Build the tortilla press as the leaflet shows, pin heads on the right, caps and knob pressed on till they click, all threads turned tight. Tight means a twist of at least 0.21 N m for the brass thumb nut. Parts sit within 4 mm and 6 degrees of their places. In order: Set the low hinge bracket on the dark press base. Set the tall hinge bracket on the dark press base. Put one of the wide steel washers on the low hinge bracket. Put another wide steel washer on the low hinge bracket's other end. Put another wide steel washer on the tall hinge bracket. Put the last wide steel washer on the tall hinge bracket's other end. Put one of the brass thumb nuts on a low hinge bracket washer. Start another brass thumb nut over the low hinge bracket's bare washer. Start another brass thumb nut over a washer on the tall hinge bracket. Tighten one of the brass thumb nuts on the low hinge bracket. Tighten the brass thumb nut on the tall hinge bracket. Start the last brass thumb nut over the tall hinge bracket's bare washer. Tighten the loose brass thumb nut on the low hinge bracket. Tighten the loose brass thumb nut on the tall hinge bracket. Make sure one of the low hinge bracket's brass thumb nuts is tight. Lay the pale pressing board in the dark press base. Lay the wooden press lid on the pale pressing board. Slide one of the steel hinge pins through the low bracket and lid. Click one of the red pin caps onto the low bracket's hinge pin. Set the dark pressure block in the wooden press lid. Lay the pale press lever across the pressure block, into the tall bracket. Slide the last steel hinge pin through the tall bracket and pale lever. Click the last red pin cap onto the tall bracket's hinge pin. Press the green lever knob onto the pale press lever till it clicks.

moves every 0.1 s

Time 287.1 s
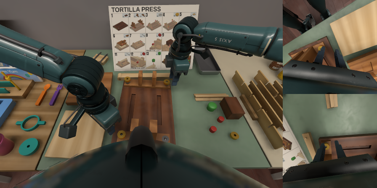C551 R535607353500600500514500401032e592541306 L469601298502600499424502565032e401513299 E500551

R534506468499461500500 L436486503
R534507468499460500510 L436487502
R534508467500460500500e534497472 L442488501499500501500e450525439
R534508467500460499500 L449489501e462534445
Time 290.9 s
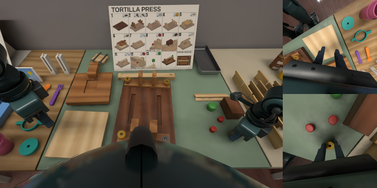C551 R585626301500600500578500562027e632542251 L431592300501600499424501565032e368527261 E500551

R498485500500490500500 L513504516500482500500
R492481500500477500500 L521506525500472500500
R485481499500465500500 L528508532500464500500e526483545
R479485498500459499500e498496515 L531509536500460500500
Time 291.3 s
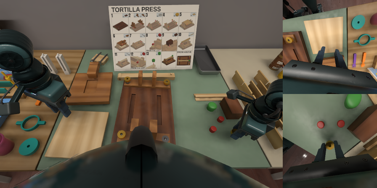C551 R581618301500600500553500585027e632541251 L440595311501600499405502530032e376521276 E500551

R475490498499458499500 L531508537500459500500
R473493499499458500500 L531508536500459500500
R472495498500458500500 L531509536500459500500
R472495498500458500500 L531509536501458501500e536499532
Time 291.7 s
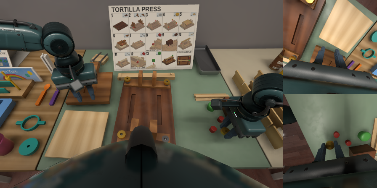C551 R569615300500600500491500600027e629540261 L454599327502600498405501468032e391519294 E500551

R472496498500459500500 L531508536501458501500e538499529
R472496498499459500500 L531508536501459500500e538502526
R472495498499458500500 L531509536500459500500e538505523
R471495498500458501500 L531509536500459500500e539509521
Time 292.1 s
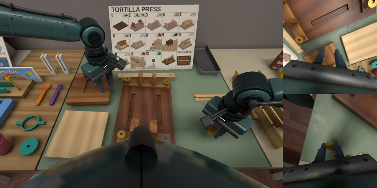C551 R557613299501600499432501574027e624540274 L468603343501600498443499418032e408520306 E500551

R472496498500459501500 L530509536500459500500e540509518
R472495498500459500500 L529508534501461501500
R472495498500458500500 L526507531501465501500
R472496498500458500500e477495528 L519505523500474500500
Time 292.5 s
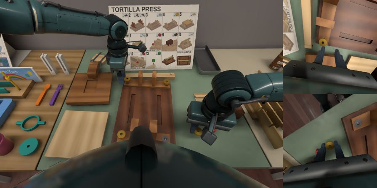C551 R544611299500600500402500518027e616539286 L481606358501600499499499400032e426525313 E500551

R472496498499458500500e474492527 L511503514500483500500
R471495498499459500500 L504502507501492500500
R472495498500459500500 L501501502
R472495497500458500500
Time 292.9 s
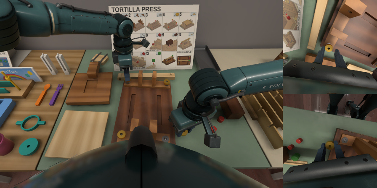C551 R531609298501600499411500455027e604536298 L484607362501600499515499401032e431527314 E500551

R472495498500458500500
R473496498500460500500
R476496498500464501500
R482497499500473501500e482494509
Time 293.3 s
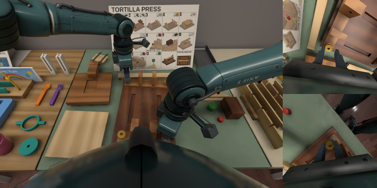C551 R520607297500600500452500412027e592535306 L484607362501600499514499401032e431527314 E500551

R489498499500483500500
R495499499500492500500
hold
hold
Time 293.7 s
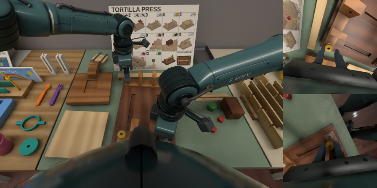C551 R517606297500600500467500406027e588533308 L484607362501600499514499401032e431527314 E500551

hold
hold
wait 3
R504505498 L499501502501479501500
R508510496499500500500 L499502504501458502500e507495500
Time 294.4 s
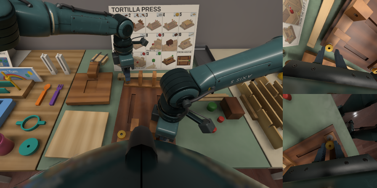C551 R517607297500600500467500406027e589534307 L484608362501600500527499404032e431527314 E500551

R507510496 L500502503501451501500e507494500
R505506498 L501503501501450500500
R502504499500501500500 L500504500500451500500e505497500
R500504499 L500504500500451500500e501501500
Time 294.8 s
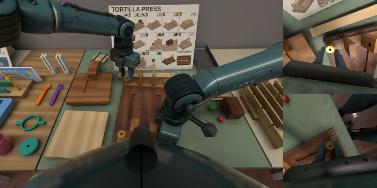C551 R520611295500600499466499406027e591536306 L484609363500600500590500457032e434525314 E500551

R500504500 L500504500501450500500
R500504500 L499505499500450500500
R500505500 L500504500500451500500
R500505500 L501503500500451501500e501503500
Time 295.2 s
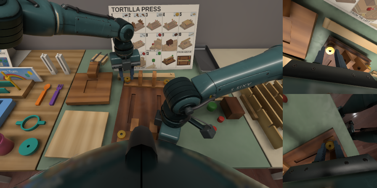C551 R520613295500600499466499406027e591537306 L484611363500600500595500531032e434526314 E500551

L500503500500451500500
L500504500501451500500e499505501
R500501500 L499504500501450500500
L500503500500450500500
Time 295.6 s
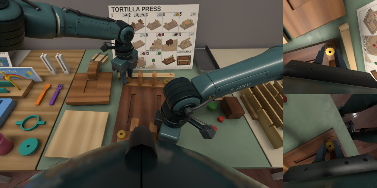C551 R520613295500600499466499406027e591537306 L484612363500600501555499583032e434527315 E500551

L500502501500451500500
L500503500500451500500e500501500
L500502500501451500500
L500502500501454501500
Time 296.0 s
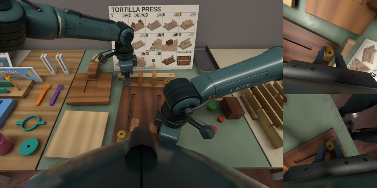C551 R520613295500600499466499406027e591538307 L484614363500600501475499597032e435528315 E500551

L501501500500472500500
L500500500500490500500
hold
hold
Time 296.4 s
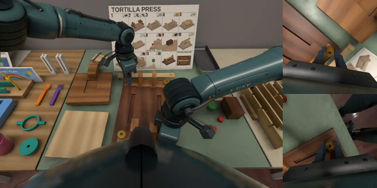C551 R520613295500600499466499406027e591538307 L484614363500600500458500591032e435527315 E500551

R500501500500523500500 L500500500500525500468
R500501500500547500500 L500500500499550500500e497505500
R500501500500555500500 L500501500499558500500
R500501500500555500500 L500501500499558500500
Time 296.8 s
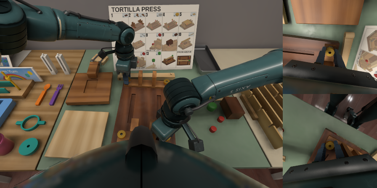C551 R520613295500600499415499447027e592540306 L484614363500600501528499596027e434529315 E500551

R500501500500555500500 L500501500499557499500e496506500
R500501500500556500500 L500501500499557499500
R500501500500556500500e500506499 L500501500499558500500
R500501500500555499500 L500501500500558500500
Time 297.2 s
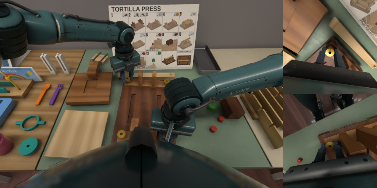C551 R520613295500600499402500517027e593544305 L484613363500600500587500550027e432532315 E500551

R500501500500555499500 L500501500500558500500e497505500
R500501500500556500500 L499501500499557500500
R500501500500556500500 L499501500499557500500e499503500
R500501500500555500500 L499501500499558500500
